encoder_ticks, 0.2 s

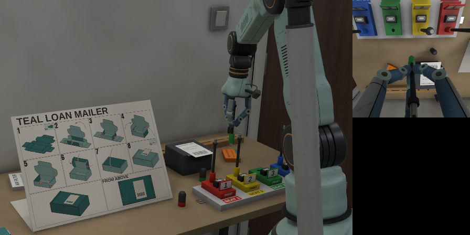R joints 44 8 112 10 53 -84, 293 -280 188, 1 1 -100, 83 56 1, 3, tips 0 -8 146, 9 6 146, -9 5 147. Torso joints 205. Base. Camera -343 1221 702, 47 -83 -30, -86 -50 5
2549,2136,3325,2162,2653,1097,3,0,-8,146,9,6,146,-9,5,147,205,0,0,2048

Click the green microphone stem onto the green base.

2618,2118,3387,2170,2623,1018,0,0,0,142,-3,0,140,3,-2,139,205,0,0,2048
